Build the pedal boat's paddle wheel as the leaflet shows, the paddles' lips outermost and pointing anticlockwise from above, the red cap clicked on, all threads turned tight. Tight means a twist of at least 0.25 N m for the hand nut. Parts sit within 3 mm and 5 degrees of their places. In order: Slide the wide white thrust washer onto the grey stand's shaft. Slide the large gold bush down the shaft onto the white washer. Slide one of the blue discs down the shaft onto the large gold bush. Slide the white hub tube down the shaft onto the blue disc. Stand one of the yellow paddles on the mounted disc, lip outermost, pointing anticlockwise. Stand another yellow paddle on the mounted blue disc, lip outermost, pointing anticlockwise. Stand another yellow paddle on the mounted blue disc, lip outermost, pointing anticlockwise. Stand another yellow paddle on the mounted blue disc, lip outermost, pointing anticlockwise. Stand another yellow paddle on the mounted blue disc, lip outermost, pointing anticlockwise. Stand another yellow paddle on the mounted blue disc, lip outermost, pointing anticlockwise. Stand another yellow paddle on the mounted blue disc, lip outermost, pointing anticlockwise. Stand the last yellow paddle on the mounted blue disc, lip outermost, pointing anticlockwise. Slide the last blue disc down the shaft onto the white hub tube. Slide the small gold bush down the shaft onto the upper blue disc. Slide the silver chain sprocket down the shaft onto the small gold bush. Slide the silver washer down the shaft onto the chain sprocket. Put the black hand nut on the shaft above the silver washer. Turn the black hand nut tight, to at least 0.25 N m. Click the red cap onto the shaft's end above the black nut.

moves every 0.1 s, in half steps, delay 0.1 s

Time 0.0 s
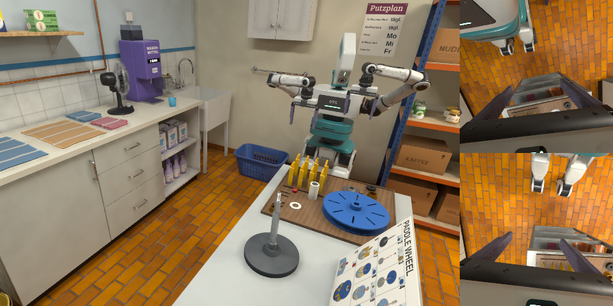C527 R613644642500600500585500447128e573587704 L687621626500600500585500447128e761568625

hold
R500496500 L500496500
R500484500e500484500 L500484500e500484500
R500466500e500466500 L500468500e500466500
R500454500e500456500 L500454500e500456500
R500450500e502454500 L500448500e498456500
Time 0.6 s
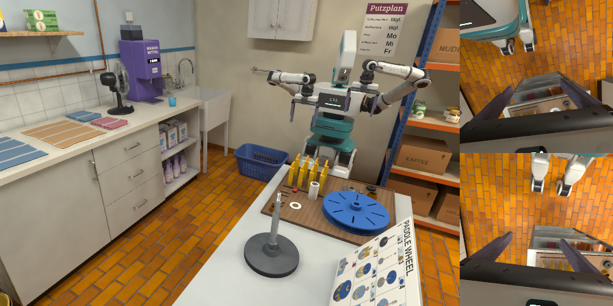C527 R613639642500600500585500447128e574584704 L687616626500600500585500447128e761564625

R500452500e502456500 L500452500e498458500
R500456500e500458500 L500458500e500458500
R500458500e500458500 L500460500e500458500
R500460500e500460500 L500460500e500458500
R500460500e500460500 L500460500e500460500
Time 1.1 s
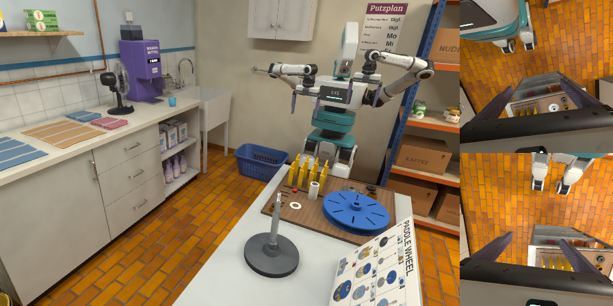C527 R613626642500600500585500447128e574572704 L687603626500600500585500447128e760552626

R500468500e498462500 L500466500e502460500
R500480500e498472500 L500480500e502470498
hold
hold
hold
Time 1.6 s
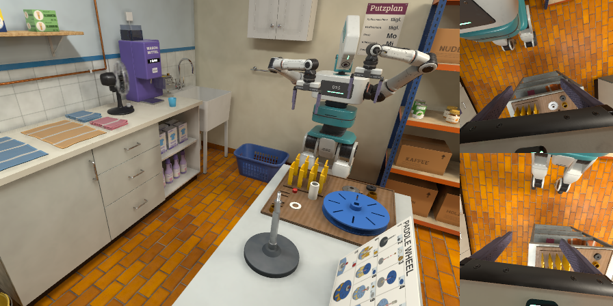C527 R613620642500600500585500447128e573564704 L687597626500600500585500447128e761544625

hold
hold
R487504517 L515504486503520497500
R471508535 L532510470507542494500
R455512555 L551516452510566490500
R445514569 L564520439511584483500e512540471
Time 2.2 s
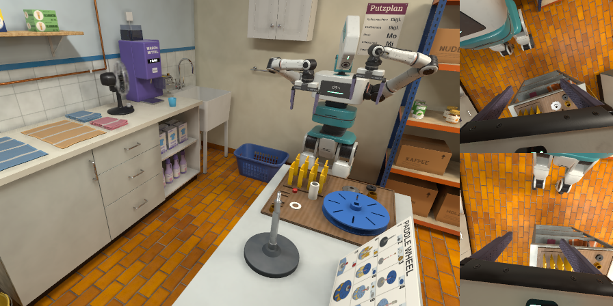C527 R610621646500600500585500447128e571565708 L690598623502600503576500435128e762547623

R437516579 L575524429510592479500e509534477
R434516582 L578522424507596478500e513518493
R434516584 L579522419501600477500e518502508
R436516583 L578522417497600476500e528500514
R436516583 L578522416493600475500e539518510
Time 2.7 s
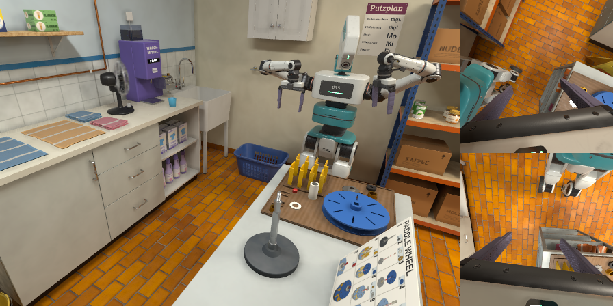C527 R594626666500600499585499447128e560572733 L710604604522598500499500400128e767555619

R434516582 L573522412489600478500e555540507
R434516582 L571522411484600481500e572560513
R438516581 L567520414480598484500
R444514574 L557516422481588488500
R452512562 L545514435482574492500
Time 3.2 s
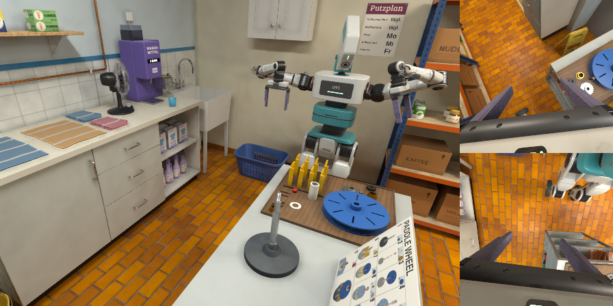C527 R576630689501600499585499447128e559584760 L730611581525591466419500441128e783568622

R464508543 L531510452487554495500
R475506528 L520506469489534496500
R483504518 L512504481493520497500
R490502510 L506502489496514499500
L503500493
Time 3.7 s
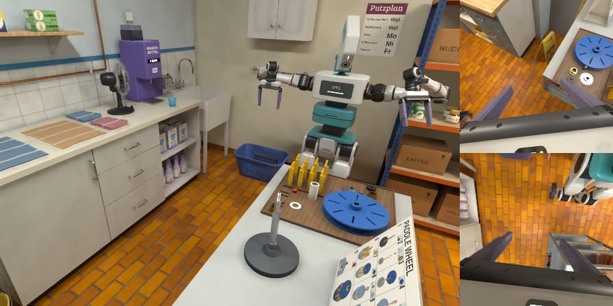C527 R567632700500600500585500447128e562590771 L738613569509585448401500483128e796586629

hold
R500500500 L500500500
hold
E502501
E519508
E547520
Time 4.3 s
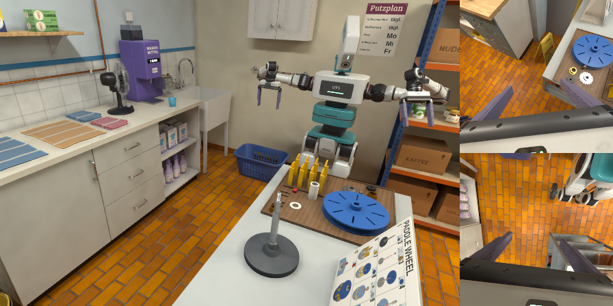C527 R567632701500600500585500447128e563591771 L738613568507585447401500486128e797588629

E575532
E589538
E581534
E553523
hold
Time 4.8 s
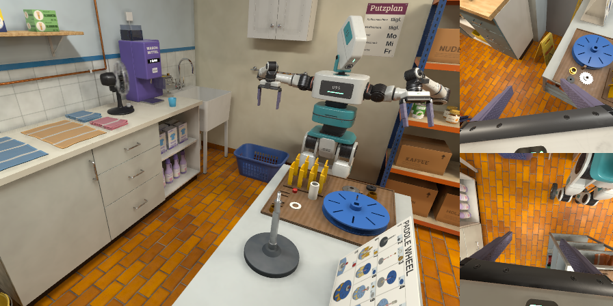C527 R567632701500600500585500447128e563591771 L738613568507585447401500486128e797588629

hold
hold
hold
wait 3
B501500496
B504500488
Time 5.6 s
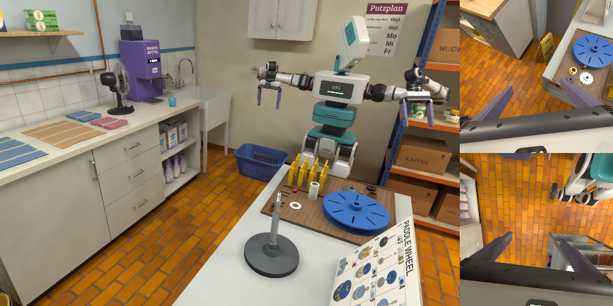C527 R567632701500600500585500447128e562591771 L738613568507585447401500486128e797588629

B507500478
R498502502 B510500470
L496500499 B513499462
B515499454
B517499447
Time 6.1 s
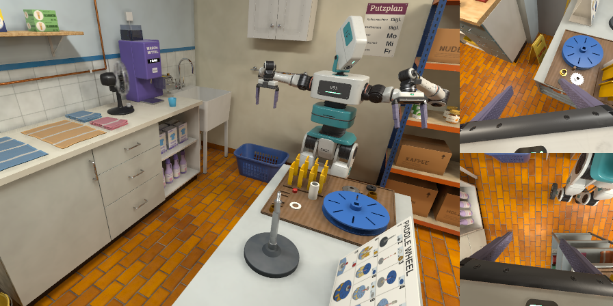C527 R563632709500600500580500439128e565591779 L722613561502585447400500495128e786587617

B519499440
B521499435
R500500502 L498500500 B523499430
B524499426
L498500500500502500500 B525498422
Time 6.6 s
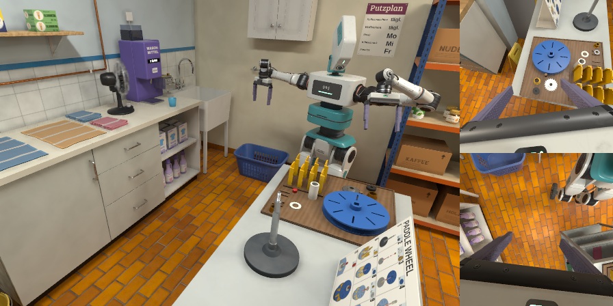C527 R558632730500600500563500423128e576591799 L677613550490585448402500518128e752587589

B526498420
B527498419
B526498419
B526498419
B526498421
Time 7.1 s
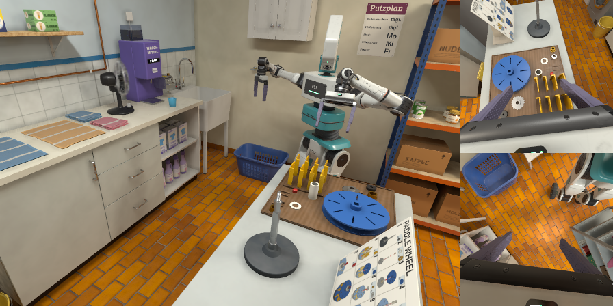C527 R558632759500600500537500407128e596591819 L617614551475585453412500548128e701587566

B525498424
B523498428
B522499432
B520499437
B518499443
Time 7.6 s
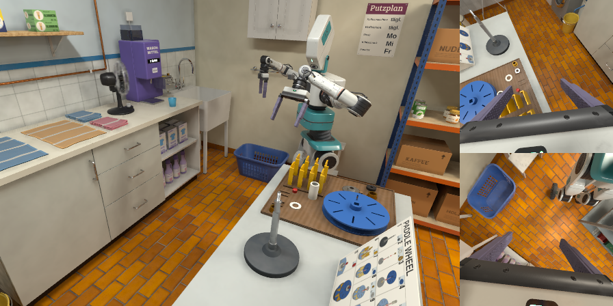C527 R566632785500600500510500400128e619591832 L565613569463585462429500571128e649587559

B516499450
R500500500 B514499457
L501500499 B512500465
R499500499 B509500473
L503500497 B506500482
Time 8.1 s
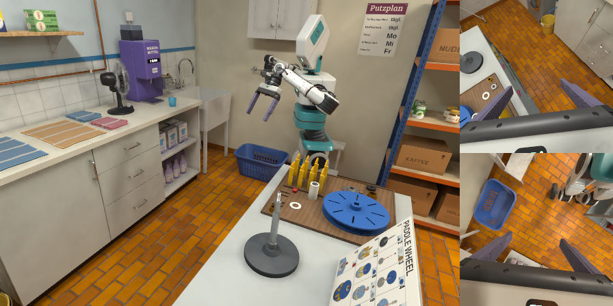C527 R575633800500600500491500400128e636591836 L534613588457585470443500582128e615587563

B502500491
R500500500
L501500498500498500500
hold
L500500500500500500500
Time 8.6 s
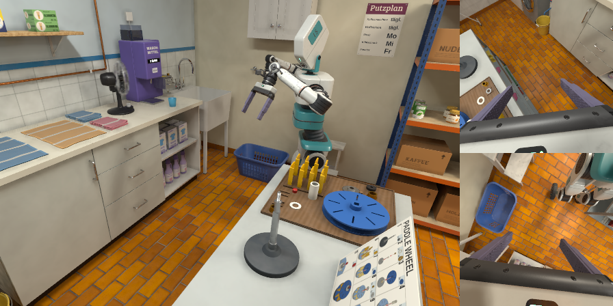C527 R577632803500600500488500401128e639591837 L530613591455585471446500584128e610587564

R500500500
hold
hold
hold
B501500501
B505500503
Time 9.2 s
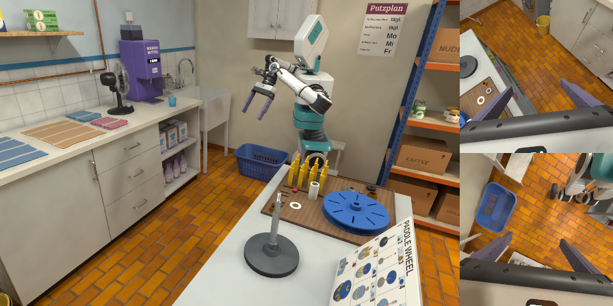C527 R577633803500600500488500401128e639591837 L530613591455585471446500584128e610588564

B511500507
B518500510
B523500514
B528501517
B533501520
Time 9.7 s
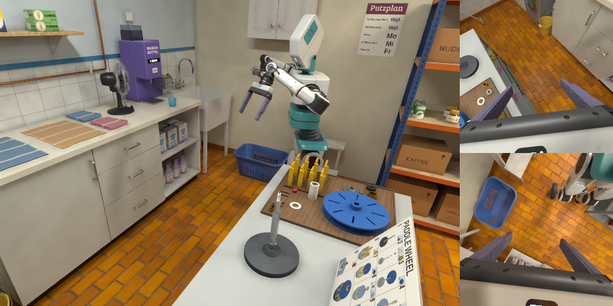C527 R564633801500600500492500400128e628591837 L525613588456585469443500582128e607588564

R498500499 B538501523
L499502499 B543501526
B548501529
B552501531
B555502533
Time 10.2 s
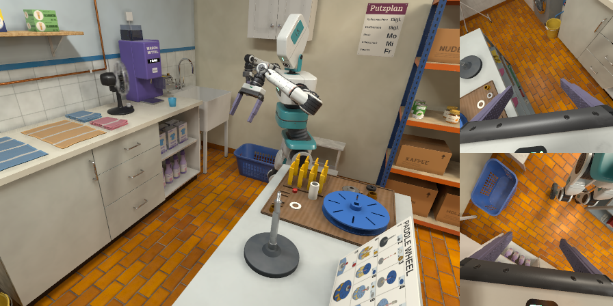C527 R532632794500600500501500400128e593591836 L514613578460585465435500576128e598588562

L500500500 B558502535
R499500499 B562502538
B565502540
B568503541
B569503542
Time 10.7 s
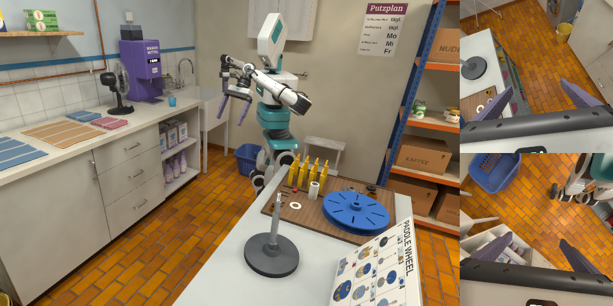C527 R485633778500600500516500401128e541591829 L498613563465585460425500566128e584588559

B571503543
B572503544
B573503544
B573503544
B574503545
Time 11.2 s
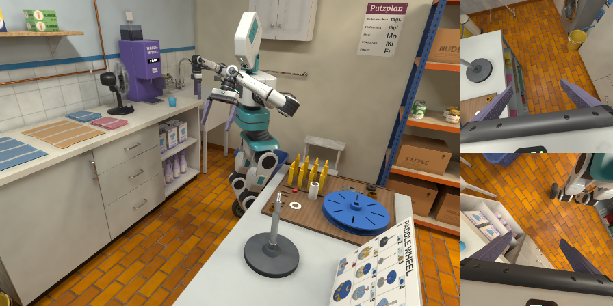C527 R435633752500600500532500405128e482591811 L483613541472585455415500553128e569588552

B573503545
B572503544
B570502542
L502500499 B569502541
B566502540
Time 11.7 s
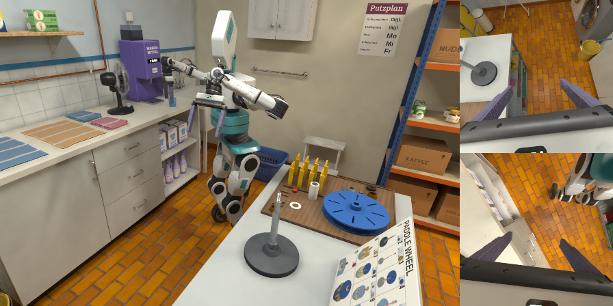C527 R389633717500600500547500412128e426591784 L472613518480585451407500538128e555588542

B564503539
B561502537
B557502535
B553502533
B550501530
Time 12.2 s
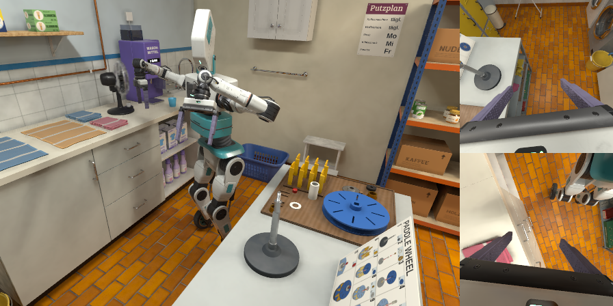C527 R355633682500600500559500419128e381590752 L466613496487585449403500524128e544588532

B546501527
B541501524
B536501522
B530500519
L500500500 B525500516
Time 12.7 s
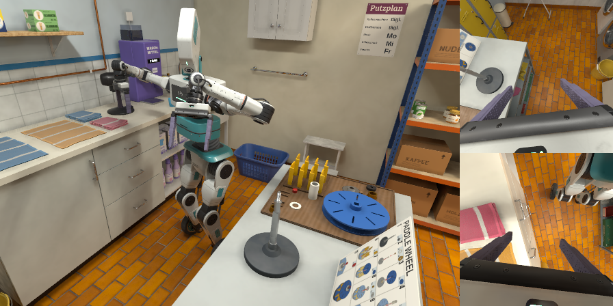C527 R336633656500600500567500425128e353591727 L464614481492585448401500515128e537588524

R500500504 L498498502 B520500512
B515500509
B509500505
hold
hold
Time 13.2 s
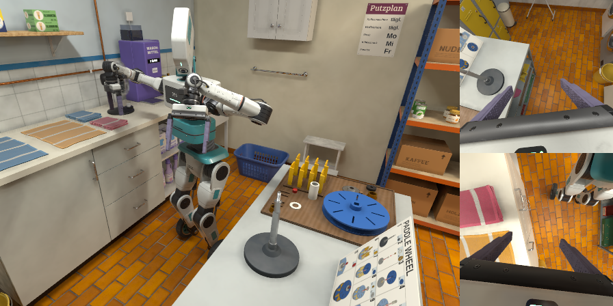C527 R329633646500600500569500428128e342591716 L463613476494585447401500511128e534588521

hold
hold
R500500498
hold
hold
hold
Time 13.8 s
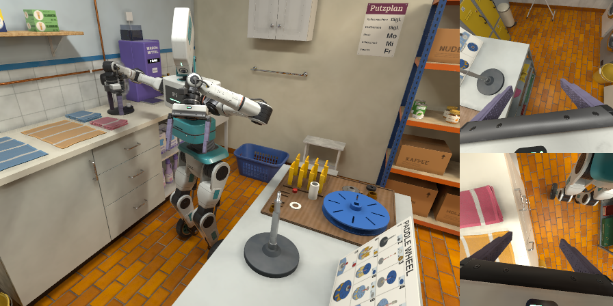C527 R329633646500600500569500428128e342591716 L463613476494585447401500511128e534588521

B501500502
B504500506
B509500513
B514500521
L500502498 B519501529
R500500498 B523501535
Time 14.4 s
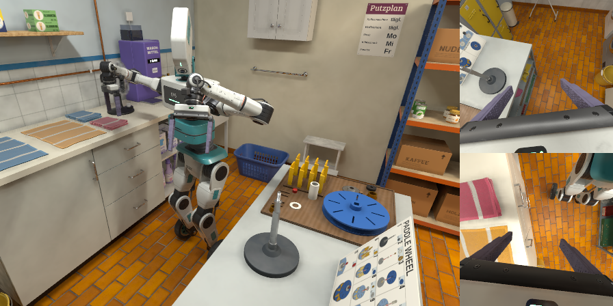C527 R326632639500600500572500430128e337591709 L466613474496585447400500507128e536588521

B527501541
B531501548
R498500498 L500500500 B535502554
B539502559
L502502498 B542502563
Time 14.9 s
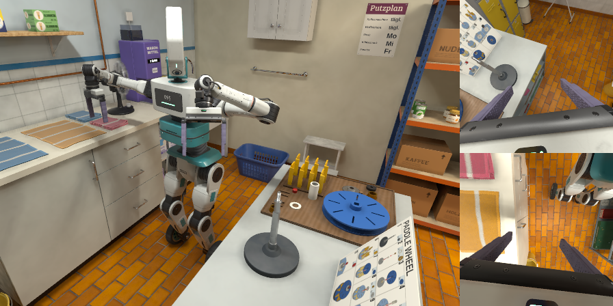C527 R317632606500600500582500443128e315591676 L482613467505585447400500491128e544588525

B544503568
B547503572
R503500499 L503500499 B549503576
B551504579
B553504581
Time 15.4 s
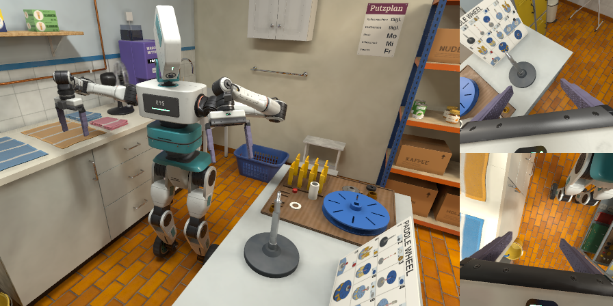C527 R313632551500600500594500467128e293590619 L510613461518585450406500465128e553588533

B554504582
R501500498 B554504583
B554505583
B554504583
L501502501 B553504582
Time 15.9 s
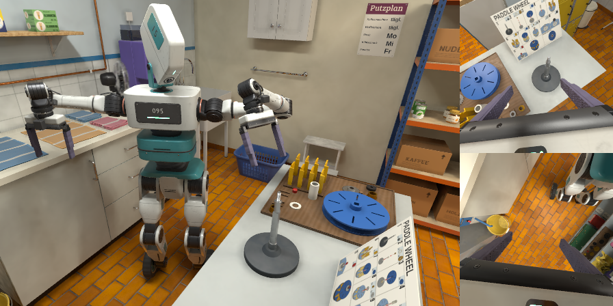C527 R328633488500600500600500498128e288590546 L543613463533585458422500438128e562588545

B552504580
B551504578
B549503575
B547503572
B544503568
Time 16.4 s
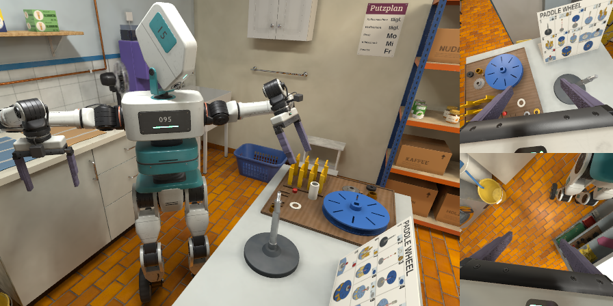C527 R360633434500600500596500528128e305590478 L573613475544585470444500417128e567588559

B541502563
L500500500 B538502558
R498500501 B535502553
R498500501 B531501547
B526501541
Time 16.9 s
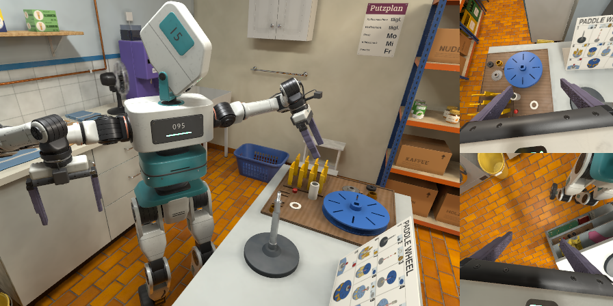C527 R395633401500600500587500549128e331590430 L593613489550585481465500406128e567588570

B522501534
R498498502 L500498500 B518500527
B513500520
R498500500 B508500513
R496500503 L498500498 B504500506
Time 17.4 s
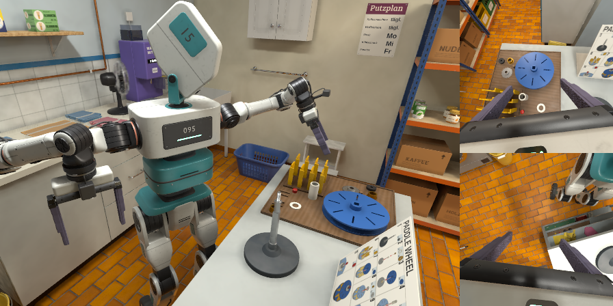C527 R416633387500600500580500560128e349590409 L602613499551585488477500403128e566588575

hold
hold
hold
hold
L492520499500494498500
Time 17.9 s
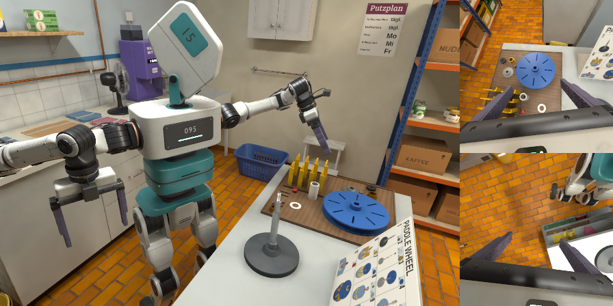C527 R418633386500600500580500560128e350591407 L602613499552585488478500403128e566588576

L481544496500486498500
L471568494499480496500
L465584493499474496460
L461594493499470494460
L457598494499468494460
